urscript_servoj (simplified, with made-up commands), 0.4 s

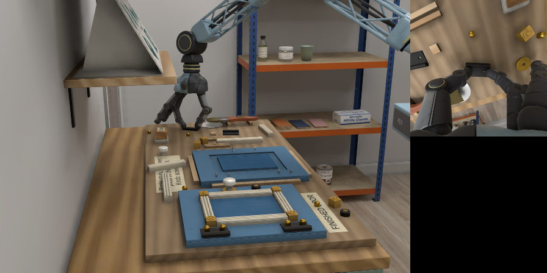R joints 28 52 -2 73 10 58 -18, 787 -370 43, 3 12 -99, 95 -30 -1, 31, tips 0 -27 176, 30 114 166, 0 27 179, -30 114 166. Torso joints 529. Base. Camera 743 1292 507, 0 -95 -30, -100 1 -1
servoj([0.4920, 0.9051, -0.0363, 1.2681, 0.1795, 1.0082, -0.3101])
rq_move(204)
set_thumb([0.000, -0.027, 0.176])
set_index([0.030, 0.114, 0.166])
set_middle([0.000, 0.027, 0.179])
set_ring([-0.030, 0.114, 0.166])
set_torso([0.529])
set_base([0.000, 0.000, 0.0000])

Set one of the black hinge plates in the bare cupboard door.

servoj([0.4811, 0.8771, -0.0359, 1.2924, 0.1775, 1.0134, -0.3021])
rq_move(229)
set_thumb([0.000, -0.005, 0.168])
set_index([0.030, 0.101, 0.174])
set_middle([0.000, -0.005, 0.166])
set_ring([-0.030, 0.101, 0.173])
set_base([0.000, 0.000, -0.0005])
